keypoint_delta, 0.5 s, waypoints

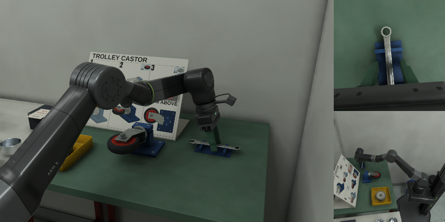R 163 493 907, 26 96 -13, -35 -3 -94, 45. Base. Camera 518, 0 38 92, 100 0 0

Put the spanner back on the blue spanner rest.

R489438489512501532488499467 B500500500
